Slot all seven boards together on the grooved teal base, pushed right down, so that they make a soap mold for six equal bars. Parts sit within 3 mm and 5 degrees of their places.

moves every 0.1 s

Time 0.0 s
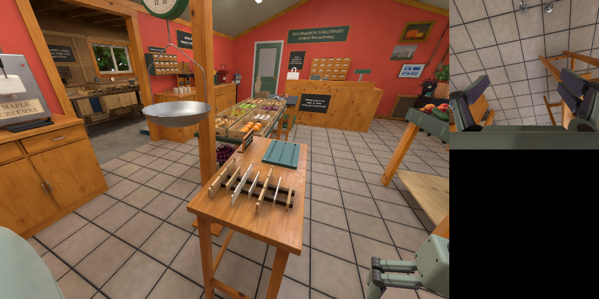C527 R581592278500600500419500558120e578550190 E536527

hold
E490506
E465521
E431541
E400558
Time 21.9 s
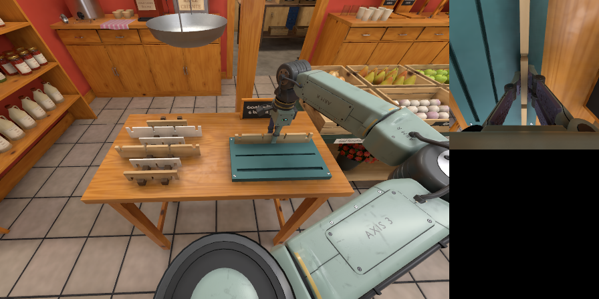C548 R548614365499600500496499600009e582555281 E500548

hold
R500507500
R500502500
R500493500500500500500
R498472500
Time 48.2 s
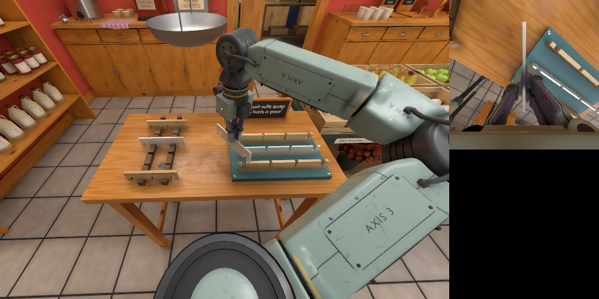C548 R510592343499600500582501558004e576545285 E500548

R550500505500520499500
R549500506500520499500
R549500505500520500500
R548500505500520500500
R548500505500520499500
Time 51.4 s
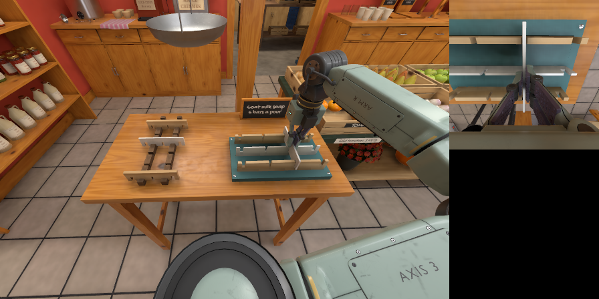C548 R559603349500600500600500504004e587552264 E500548

R500509501
hold
hold
R499507502
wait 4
R500503501499500500514
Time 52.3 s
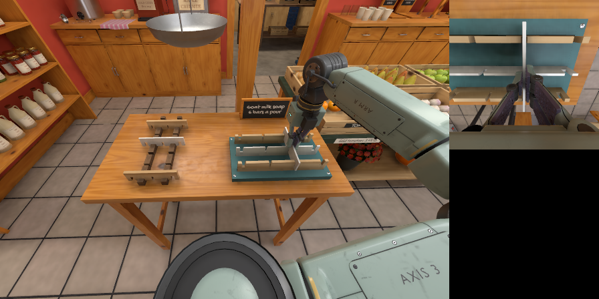C548 R560604349500600501600500504004e587553263 E500548

R500499500
hold
R500496500
R500495500
R500492501
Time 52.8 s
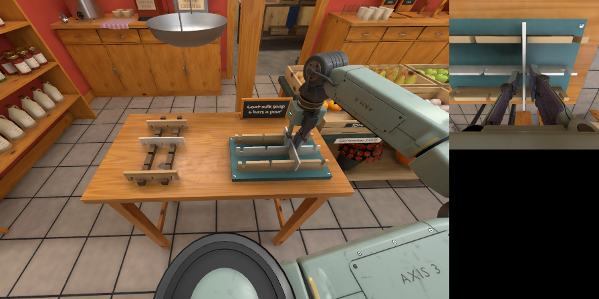C548 R560603349500600500600500503020e587552263 E500548

R499490501
R499490500500500500480
R500493500
R501496500
hold
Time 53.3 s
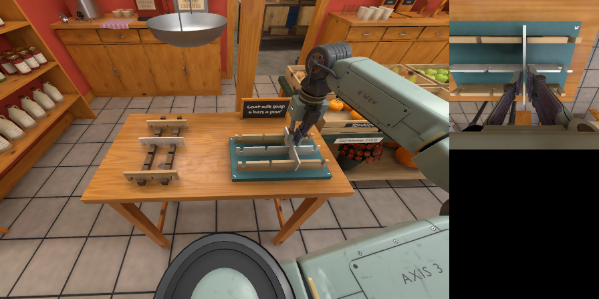C548 R559599349500600500600500503008e586550263 E500548

hold
R500502500e502506501
R500503500e502506501
R500505501e501503500
R500506500e501503500
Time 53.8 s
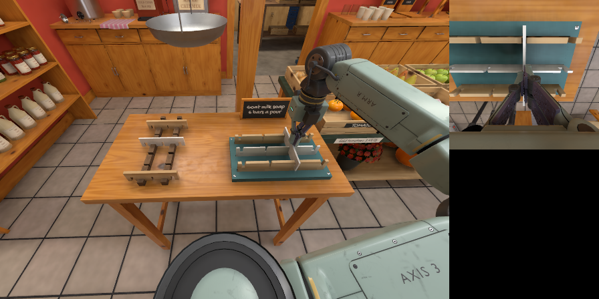C548 R559600349500600500600500503000e587552263 E500548

R500507500e501503499
R500508500
R500511501
R499513503
R499515505
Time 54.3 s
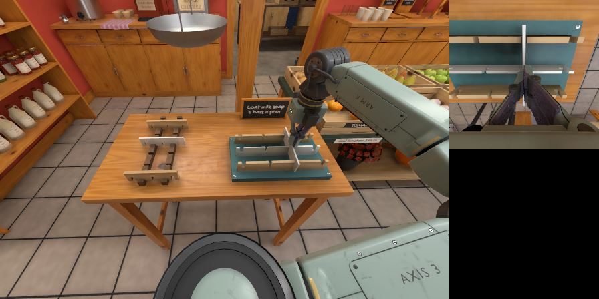C548 R560601349500600501600500503000e587552264 E500548

R500517506
R500517506
R500509503
R499508502
R500510502
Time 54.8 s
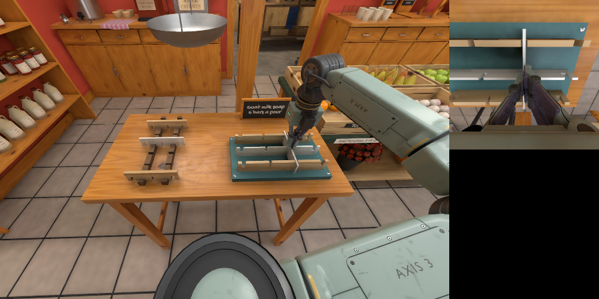C548 R560605351500600501600500503000e587554265 E500548

R500512502
R500514501
hold
hold
R500506501
R498498500
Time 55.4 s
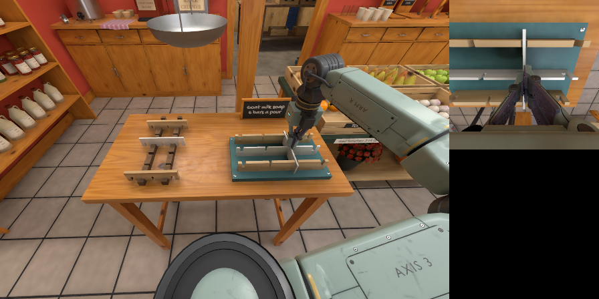C548 R560605351500600500600500503000e587554265 E500548

R487486501500498500500
R474476503501496500528
R460480504501491500500
R453491505500485500500
R451498505499481500500
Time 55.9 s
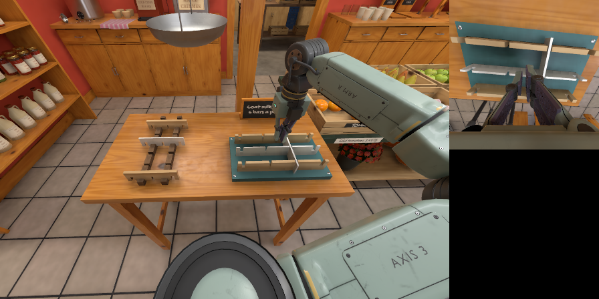C548 R548598352500600501599500512006e584549271 E500548

R452500505500480500500
R454500505500480500500
R455500505500480501500
R454500505500480501500
R454501505500480501500
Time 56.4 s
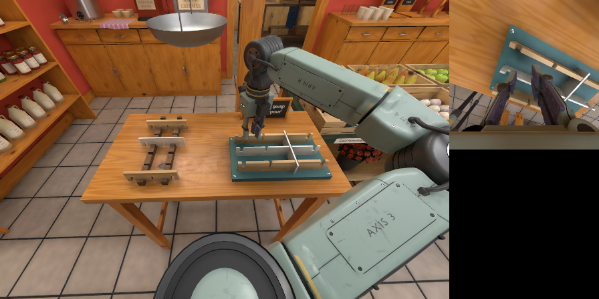C548 R524597354500600500589500546028e578549285 E500548

R454500505500480500500
R454500505500480500500
R455500505500480500500
R456501505500480501500
R454500505500480501500
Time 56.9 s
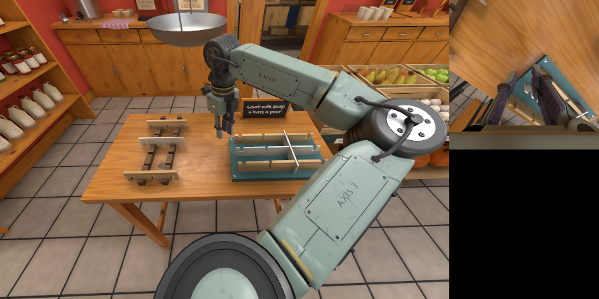C548 R500597356500600500567500574028e568549300 E500548

R455500505500480500500
R454500505500480500500
R455501505500480500500
R456501504500481501500
R455500504500480501500
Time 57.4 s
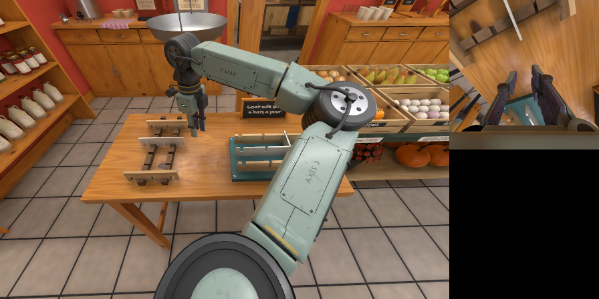C548 R477597359500600500537500593028e552549315 E500548

R455500505501480500500
R454500505501480500500
R453500505500482500500
R451501505500484501500
R455506505500489501500
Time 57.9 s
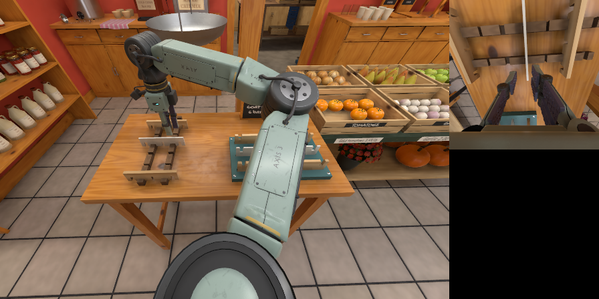C548 R451598361500600499501501600028e532550326 E500548

R464511504
R480513502501499500500
R492511501
R499507500
hold
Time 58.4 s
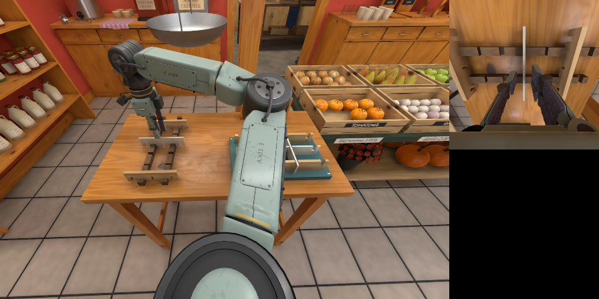C548 R441603362500600500496500600028e524553329 E500548

hold
hold
hold
R501508500
R500515500
R500521500
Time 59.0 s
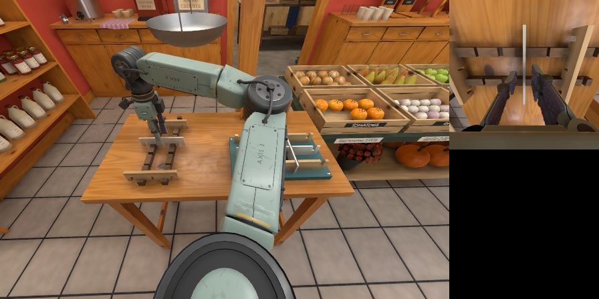C548 R441607362500600500496500600028e524554330 E500548

R500519500500500500472
R500513500
R500506500
hold
hold
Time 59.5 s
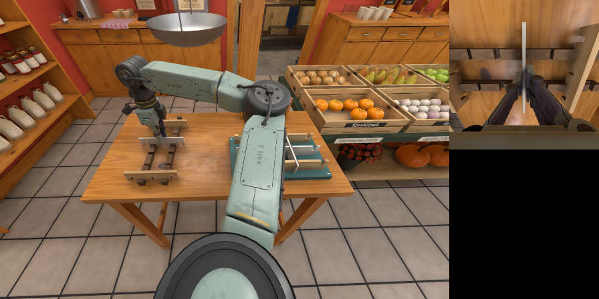C548 R441611362500600500496500600005e525557330 E500548

hold
R500493500
R500484500
R501472500500501500500
R503465499500502500500
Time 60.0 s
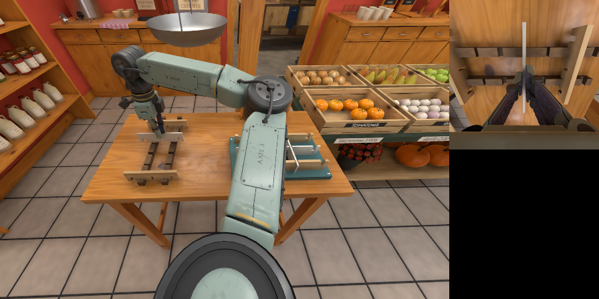C548 R441603362500600500497500600004e525554330 E500548

R513463498500508500500
R524467496500514500500
R534479495500518500500
R538490495499519500500e532496486
R540498494499519500500
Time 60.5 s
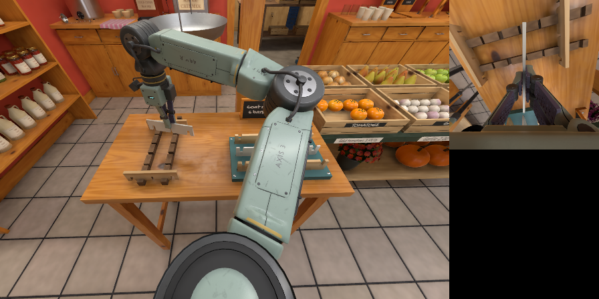C548 R455592360499600500524500597004e535546324 E500548

R540500494499520500500
R540500494500520499500
R540500494499520499500
R540500494499520499500
R541500494500520500500
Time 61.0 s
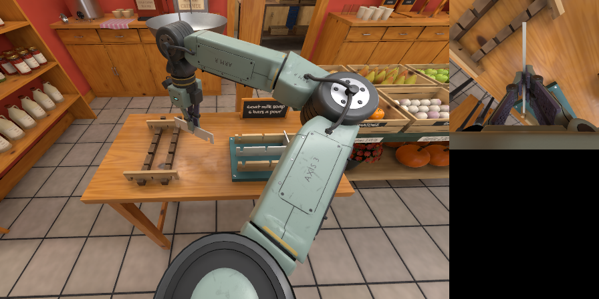C548 R476592357500600500556500583004e552545313 E500548

R540500494500519500500
R540500494500519500500
R540500494499519500500
R540500494499520499500
R541499494499520499500
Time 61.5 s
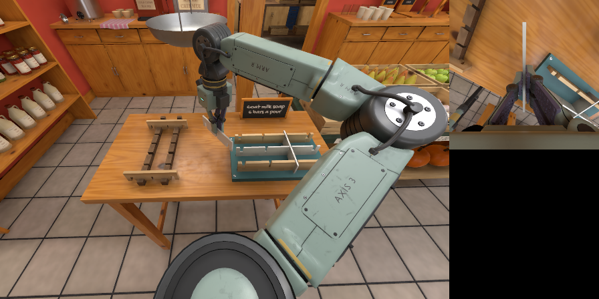C548 R497592354500600500581500558004e566544300 E500548

R541499494500520499500
R540500495500519500500
R539500494500519500500
R540500494500520500500
R541500494500520499500
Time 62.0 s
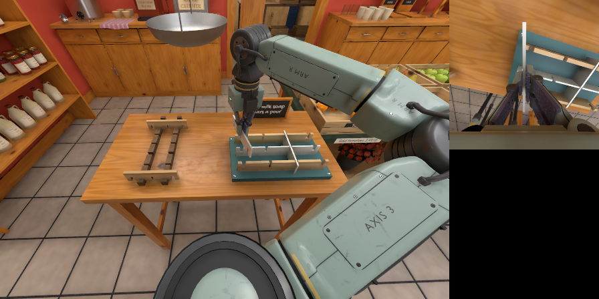C548 R517592351499600500596500527004e576543285 E500548

R542500494499519499500
R544501494499518500500
R541503494500513500500
R535506495500508500500
R521508497
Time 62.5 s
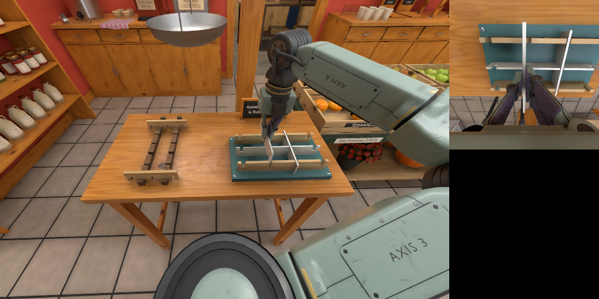C548 R537593348499600499600501504004e582544272 E500548

R509509499
R502507499
hold
R500500500
hold
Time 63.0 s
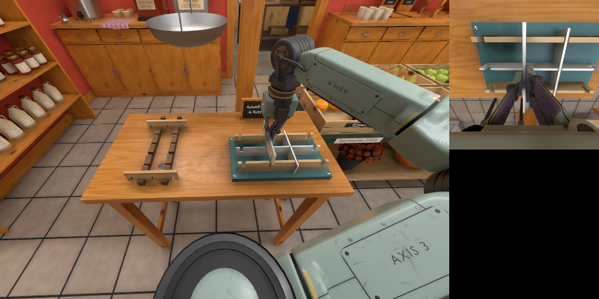C548 R538595348500600499600500504004e583546271 E500548

hold
hold
R500501500501500500500
R500502500
R500504500
R500505500
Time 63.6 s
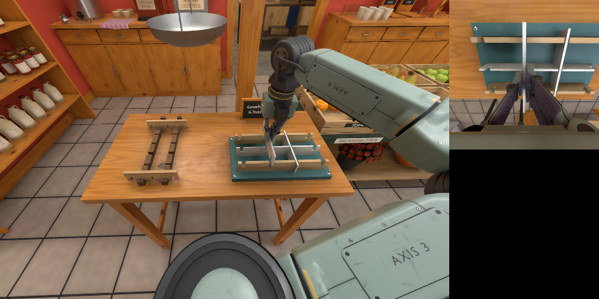C548 R538596348500600500600500504004e583546270 E500548

R500506500
R500505500
R500506500
R500506500
R500506500
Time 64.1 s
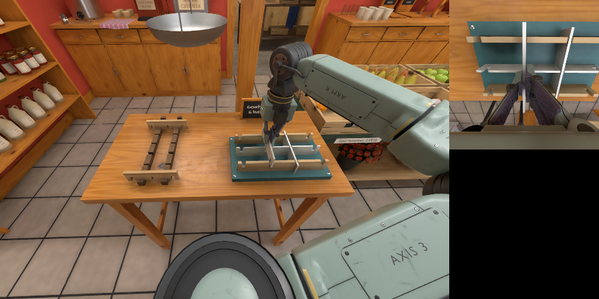C548 R538599348500600500600500504004e583547270 E500548

R500508501501500500500
R500509501
R500509500
R500509500
R500509500
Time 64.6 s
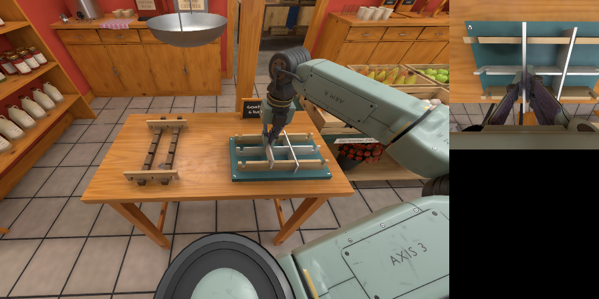C548 R538601348500600501600500504004e584548270 E500548

R500510500
R500510500
R500509500
hold
hold
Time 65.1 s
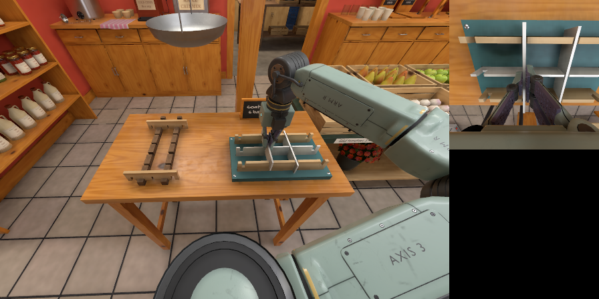C548 R538604348500600501600500504004e584549270 E500548

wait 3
R500502500499500500514
R500499500
R500498500
R500497500
R500495500
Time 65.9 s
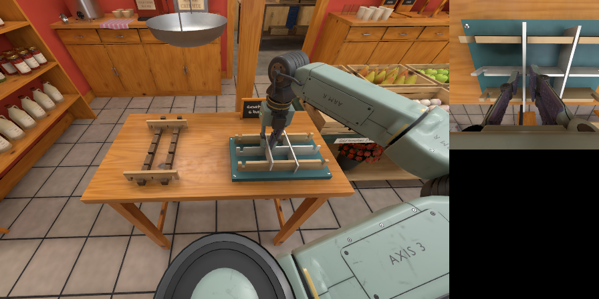C548 R538603348500600500600500504020e584549270 E500548

R500492500
R500489500
R500489499500500500480
R500492500
R500496500
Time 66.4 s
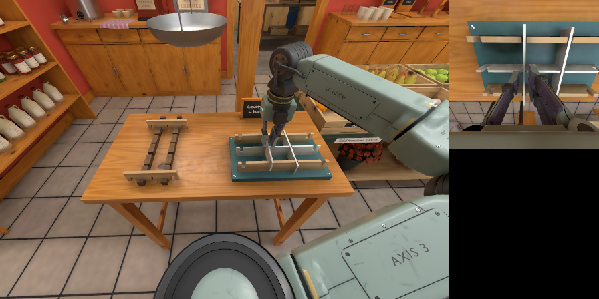C548 R538598348500600500600500504013e583547270 E500548

hold
R500501500
R500502500
R500503500
R500505500
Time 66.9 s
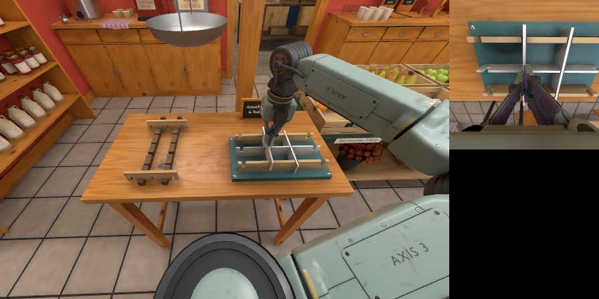C548 R538599348500600500600500504000e583547270 E500548

R500508500
R500510500
R500511500
R500514500
R500515502
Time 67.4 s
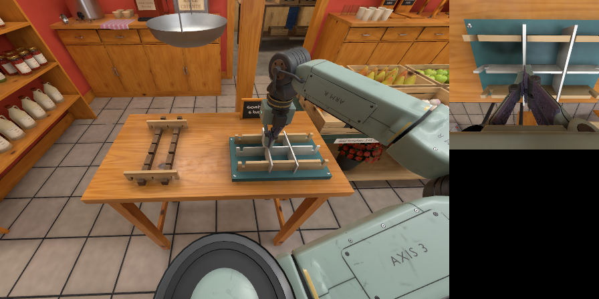C548 R538601348500600501600500504000e584548270 E500548

R500515502
R500509501
R500509501
R500509501
R500511501
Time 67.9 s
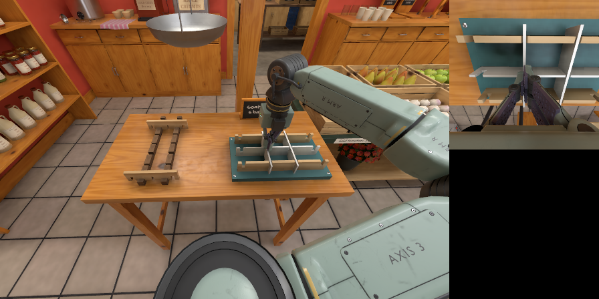C548 R538605348500600501600500504000e584550271 E500548

R500512501
hold
R500513501
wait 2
R500505501
R498497500e500501501
R488486497500498500500
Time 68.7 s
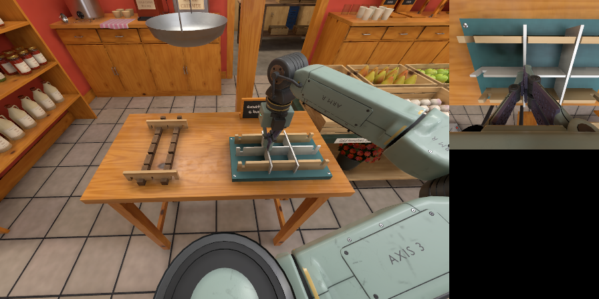C548 R538604348500600500600500504000e584550270 E500548

R476476494500495500528
R466480491500490500500
R462491490500485500500
R461498490500481500500
R462499491500480500500
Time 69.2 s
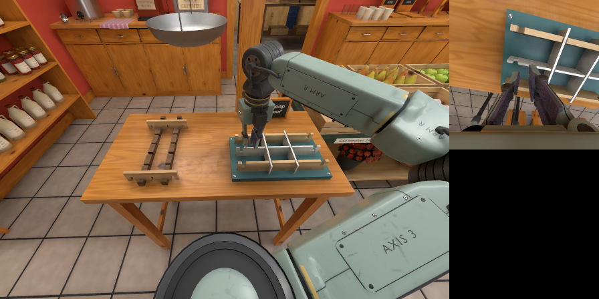C548 R520597343500600501596500527022e581546276 E500548

R463500491500480500500
R464501491500480500500
R464501491499480501500
R463500491499480501500
R464500491500481500500
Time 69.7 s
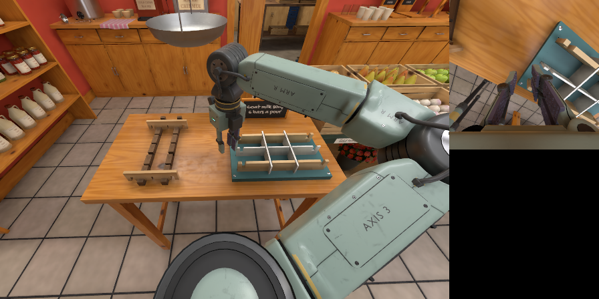C548 R501597338500600500581500559028e576546286 E500548

R464500491500481500500
R464500491500480501500
R464500491500480501500
R465500491500481500500
R464500491500481500500
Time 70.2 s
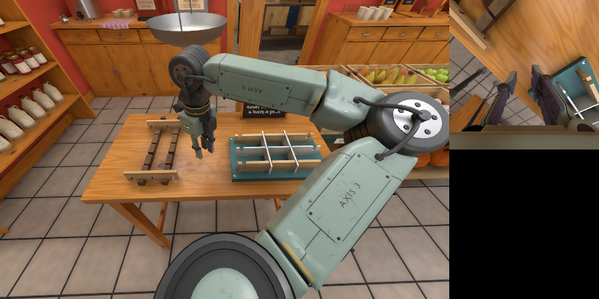C548 R485597334500600500559500581028e568546299 E500548

R464500491499480500500
R464501491499480500500
R464500491500481501500
R464500491500481501500
R464500491500480501500
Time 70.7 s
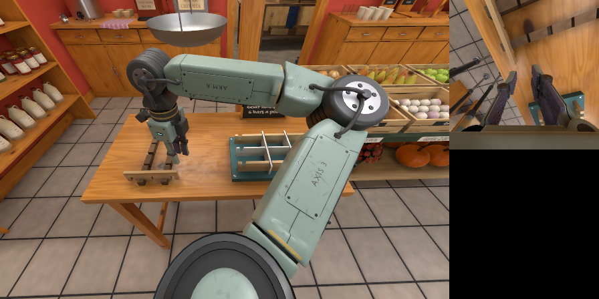C548 R465597329500600500524500597028e555545311 E500548

R463501491500481500500
R461501490500482500500
R459502489500483500500
R463506491500488501500
R470511492500494501500
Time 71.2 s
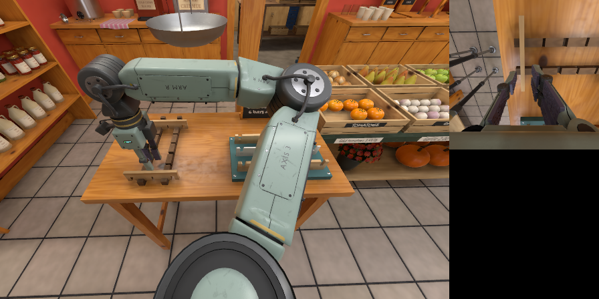C548 R447598324500600500498500600028e537545322 E500548

R483513495
R492511498
R499506500
R500502500
hold
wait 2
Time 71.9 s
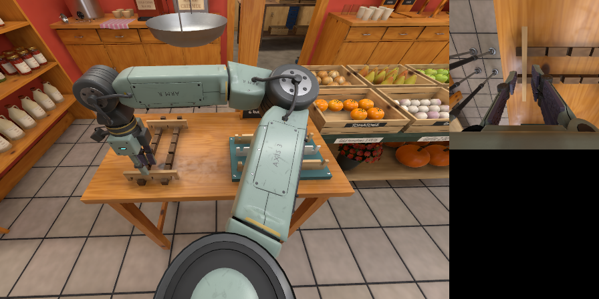C548 R442603323500600500496500600028e533546324 E500548

R500508500
R500516500
R500521500
R500519500500500500472
R500512500
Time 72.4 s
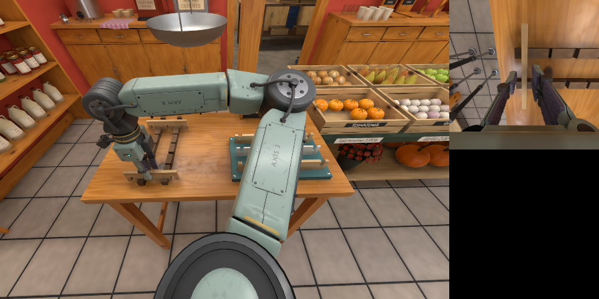C548 R442610323500600500496500600028e533549326 E500548

R500506501
hold
hold
hold
hold
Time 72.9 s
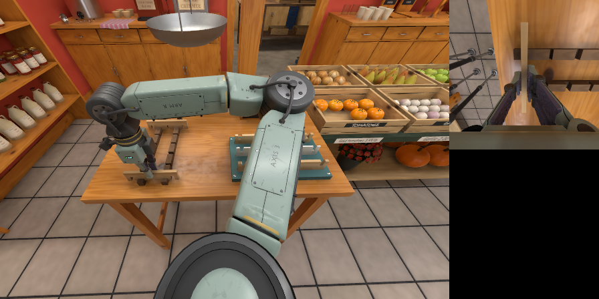C548 R442611323500600500496500600010e533550326 E500548

hold
R500493499
R500485499
R501473500
R503466501500501500500
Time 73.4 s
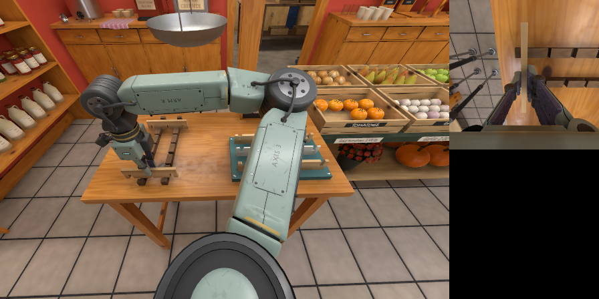C548 R442606323500600500496500600009e533547325 E500548

R515462503500505500500e512488490
R529465505500509500500
R543477508500514500500
R551490510500517499500
R555498511500519499500
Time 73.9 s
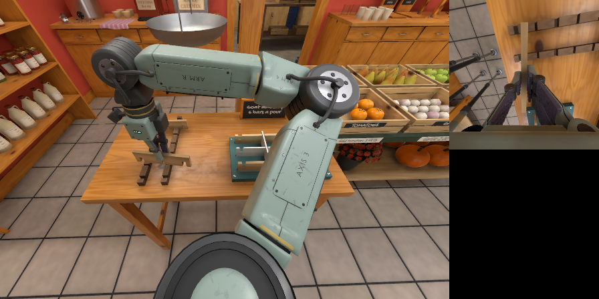C548 R455592326499600500511500599009e547544316 E500548

R555500511500519499500
R555500510499519499500
R555500510499520500500
R556500510500520500500
R556501510500520499500
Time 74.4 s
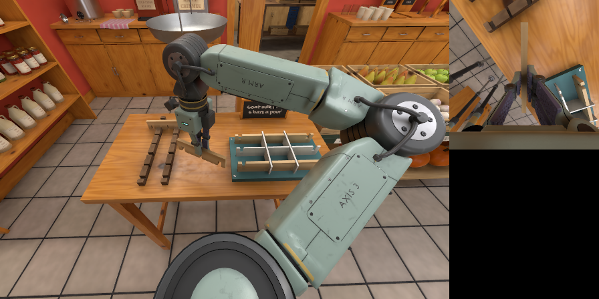C548 R486592332499600500548501588009e569547298 E500548

R556500510500519499500
R555500511500519499500
R555500511500519499500
R556500510500520499500
R556500510500520499500
